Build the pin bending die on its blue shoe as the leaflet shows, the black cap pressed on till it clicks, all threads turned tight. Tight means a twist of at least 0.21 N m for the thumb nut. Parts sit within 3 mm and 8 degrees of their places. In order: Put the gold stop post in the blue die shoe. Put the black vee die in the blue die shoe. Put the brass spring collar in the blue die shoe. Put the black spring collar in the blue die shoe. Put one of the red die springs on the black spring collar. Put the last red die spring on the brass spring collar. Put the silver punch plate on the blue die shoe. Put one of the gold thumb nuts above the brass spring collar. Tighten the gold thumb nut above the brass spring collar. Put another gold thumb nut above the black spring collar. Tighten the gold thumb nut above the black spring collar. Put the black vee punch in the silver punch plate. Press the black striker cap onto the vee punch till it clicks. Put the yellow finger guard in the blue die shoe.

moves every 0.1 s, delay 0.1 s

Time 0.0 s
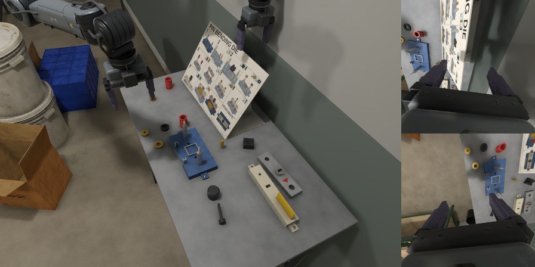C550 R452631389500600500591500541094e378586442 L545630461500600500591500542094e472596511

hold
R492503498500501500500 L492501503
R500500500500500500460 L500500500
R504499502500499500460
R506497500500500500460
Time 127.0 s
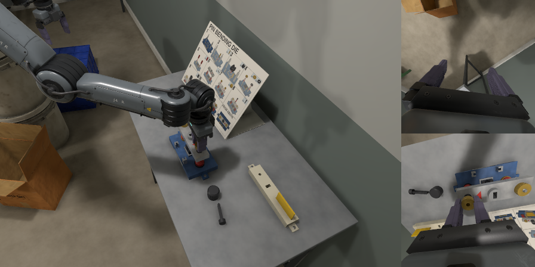C550 R498674383500600501459500591028e415604382 L343656520500600500545500589094e263611478

R500504500
R500504500
R500508500
R500510500
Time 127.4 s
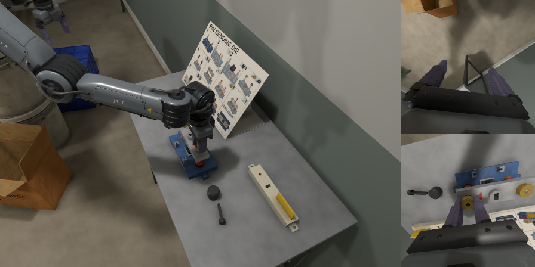C550 R498676383500600501459500591028e415604381 L343656520500600500545500589094e263611478

R500507500
hold
hold
R500501500500523500500
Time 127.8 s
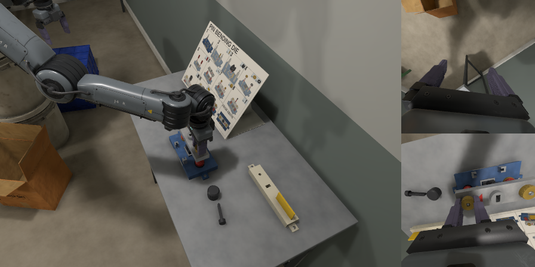C550 R498678383500600501459499591028e415603380 L343656520500600500545500589094e263611478

R501501500500545500500
R500501500500553499500
R500501500500554499500
R499501500500554500500
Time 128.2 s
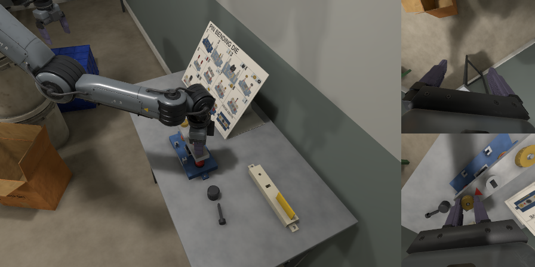C550 R498679383501600500521500598027e412607384 L343656520500600500545500589094e263611478

R499501500501555500500
R499501500501554500500
R499501500501554500500
R499501500500555500500
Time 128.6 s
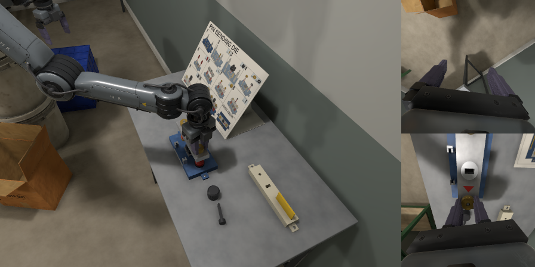C550 R498679383501600499585500552027e408610389 L343656520500600500545500589094e263611478

R499501500500555500500
R500501500501554500500
R500501500501554500500e503499506
R500501500500554499500
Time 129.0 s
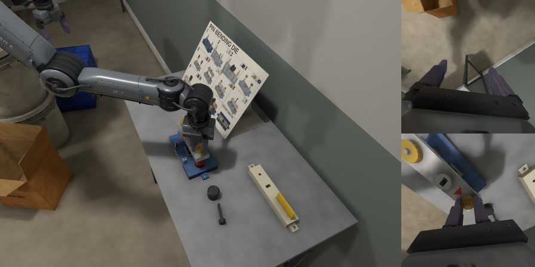C550 R498679383500600499596500473027e409610393 L343656520500600500545500589094e263611478

R500501500500555500500
R500501500500555500500
R500501500500554499500
R500501500500554499500
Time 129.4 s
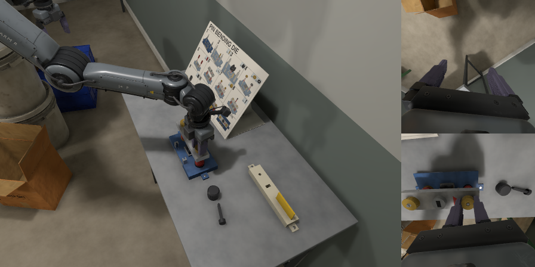C550 R497679383500600499546500411027e411608397 L343656520500600500545500589094e263611478

R501501500500554500500
R501501500500554500500
R501501500500554500500e514486511
R501501499500555499500e519481513
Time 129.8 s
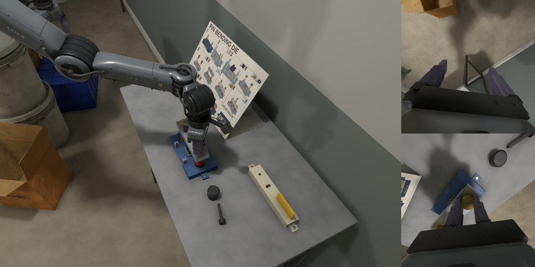C550 R497679383499600500467500406027e418603402 L343656520500600500545500589094e263611478

R501501499500551499511e525474515
R501501499500532500500
hold
R500501500
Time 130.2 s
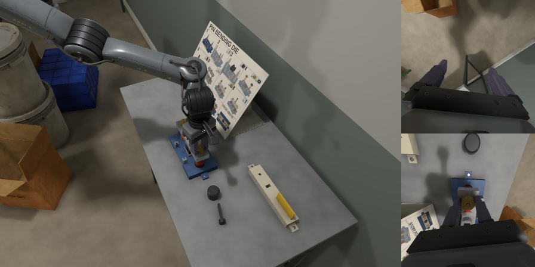C550 R498679383499600500420499440038e425595407 L343656520500600500545500589094e263611478

hold
R500500501 L500500500
hold
hold
R500500500500478500500
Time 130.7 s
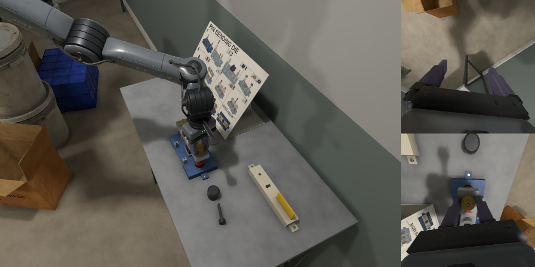C550 R498679383500600500420500440038e426595407 L343656520500600500545500589094e263611478

R500500499500456499500
R500500499500449499500
R499501500500448500500
R500500500500448500500e484516489
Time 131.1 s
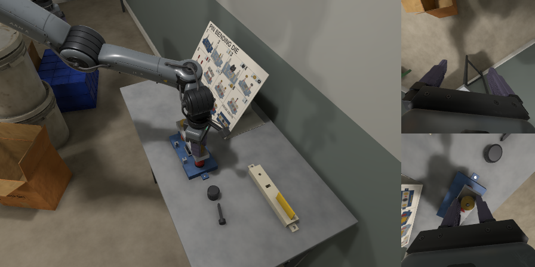C550 R498679383500600500470500405038e422599405 L343656520500600500545500589094e263611478

R500500500500449500500
R500501500500448500500
R500500501501448500500
R500500500501449500500
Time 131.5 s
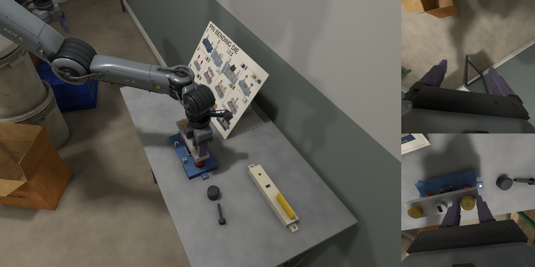C550 R498679383500600500548500412038e416605400 L343656520500600500545500589094e263611478

R500500499500449499500
R500500499500449499500
R500500500501449500500
R501500500501449500500
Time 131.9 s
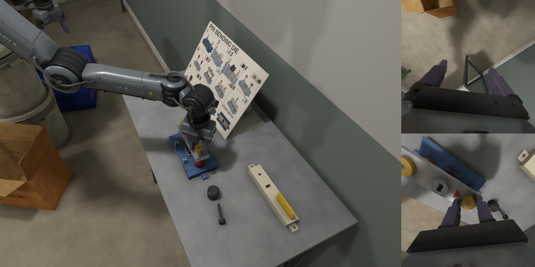C550 R497679383500600499596500472038e411609396 L343656520500600500545500589094e263611478

R500500500500448500500
R499500500500448500500
R500500500500449500500
R501500500501449500500
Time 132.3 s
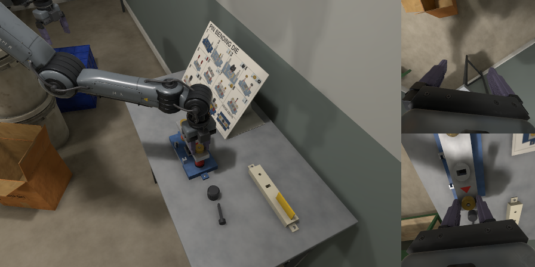C550 R497679383500600499587500550038e408610393 L343656520500600500545500589094e263611478

R500500500501449500500
R500500500500449500500e504496488
R500500500500449500500
R501500500500449500500
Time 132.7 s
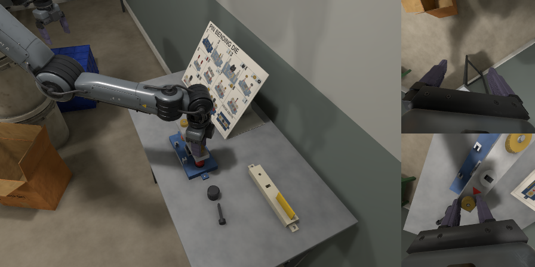C550 R498679383500600499526501597038e409609388 L343656520500600500545500589094e263611478

R500500500500448500500
R500500500501448501500
R500499500501449501500
R501499500500449500500
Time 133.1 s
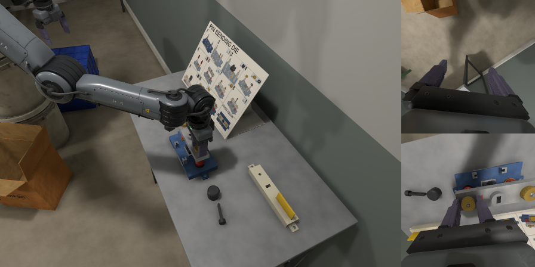C550 R498679383500600500449500586038e413606383 L343656520500600500545500589094e263611478

R500500500500449500500
R500500500500448500500
R500500500501448500500
R499500500501449500500
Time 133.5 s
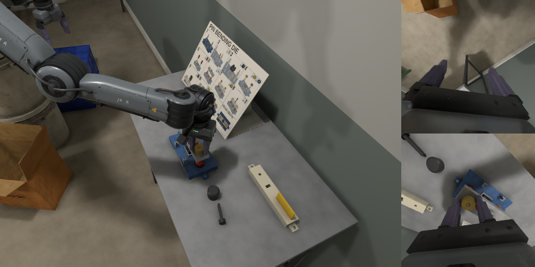C550 R498679383500600499403501524038e418600377 L343656520500600500545500589094e263611478

R500499500500449500500
R500500500500448500500
R500500500500449500500
R500500500500449500500
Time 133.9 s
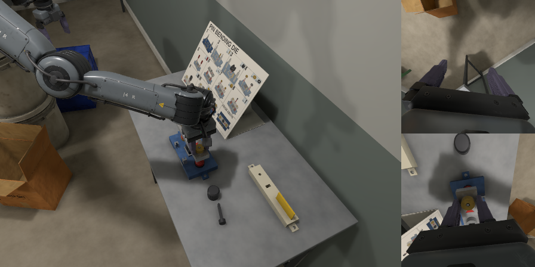C550 R498679383501600500415500448038e422594373 L343656520500600500545500589094e263611478

R500500500500448500500
R501499500500448500500
R500500500500448500500e505493498
R500500501500448500500
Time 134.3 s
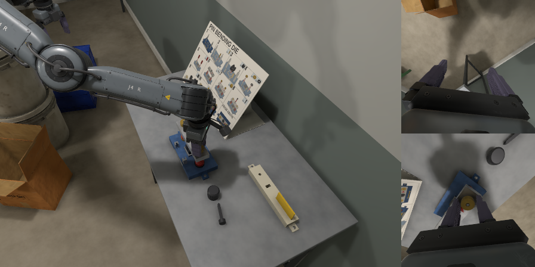C550 R498679383500600500478500403038e426589371 L343656520500600500545500589094e263611478

R499500500500449500500
R501499500500449500500
R501500500500448500500
R500500500500448500500
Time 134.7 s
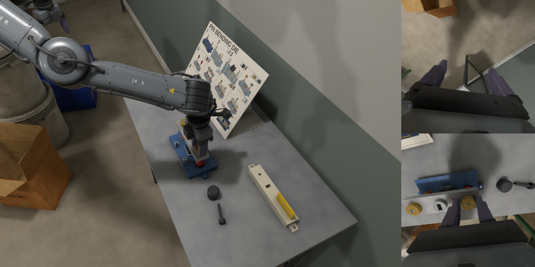C550 R498679383500600500553500416038e428586370 L343656520500600500545500589094e263611478

R499500500500452500500
R500500500500470500500e501499500
hold
hold
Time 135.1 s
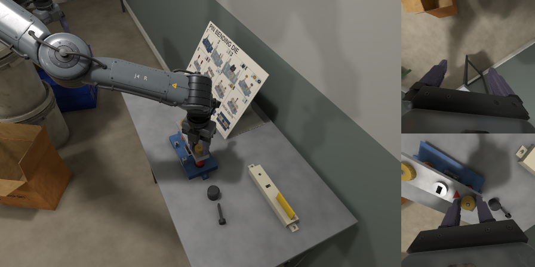C550 R498679383501600500590499457038e429584370 L343656520500600500545500589094e263611478

R500500500500500500481
hold
hold
hold
hold
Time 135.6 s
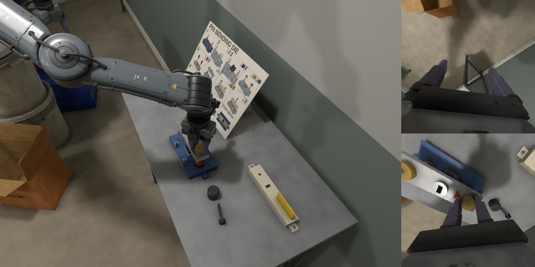C550 R498679383501600500591499458029e429584370 L343656520500600500545500589094e263611478

hold
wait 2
R500499500500522500500
R500499500500545500500
R500500500500552500500
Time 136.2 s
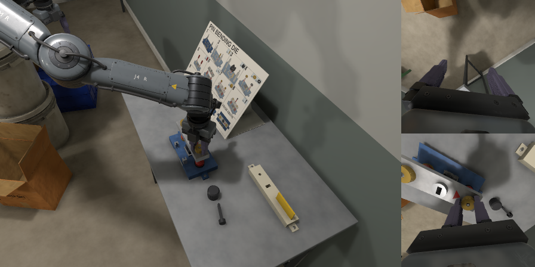C550 R498679383500600500584500446029e429585370 L343656520500600500545500589094e263611478

R500500500500552500500
R500499500500552500500
R500499500500552500500e494509503
R500499500500552500500
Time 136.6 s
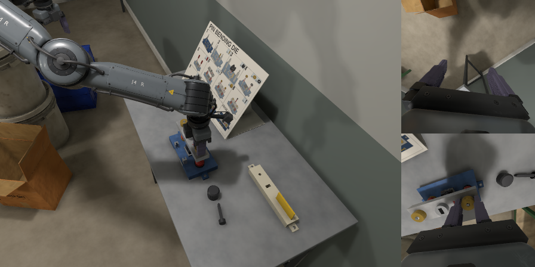C550 R498679383500600500520500402029e427587371 L343656520500600500545500589094e263611478

R500499500500552500500
R500499500501552500500
R500499500500552500500
R500499500500552500500e492512505
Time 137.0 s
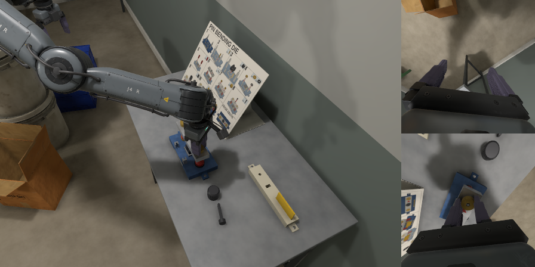C550 R498679383500600500444500417029e425591372 L343656520500600500545500589094e263610478

R500499500500552500500
R500499500500552500500
R500499500500552500500
R500499500500553500500
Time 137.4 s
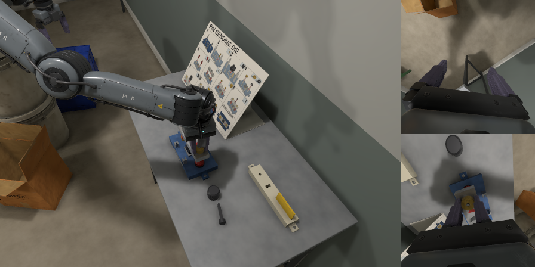C550 R498679383500600500402500482029e421596374 L343656520500600500545500589094e263611478

R500499500500553500500
R500499500500552500500e487516513
R500499500500552500500
R500499500500552500500
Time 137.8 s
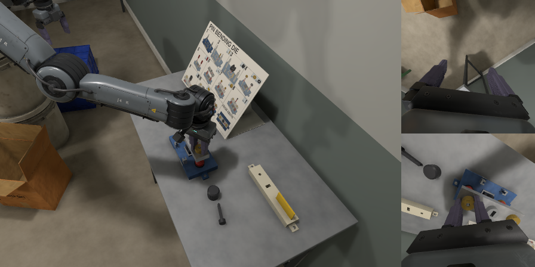C550 R498679383500600500419500558029e417602379 L343656520500600500545500589094e263611478

R500499500500552500500
R500499500500552500500
R500499500500552500500
R500500500500552500500
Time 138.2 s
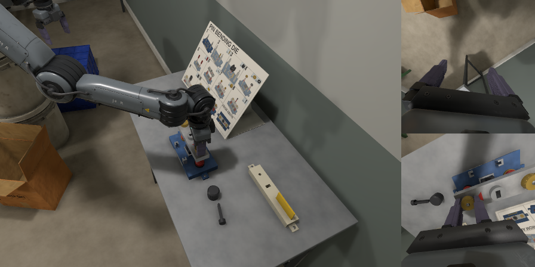C550 R498679383500600500485500599029e412607385 L343656520500600500545500589094e263611478

R500500500500553500500
R500499500500553500500
R500499500500552500500
R500499500500552500500
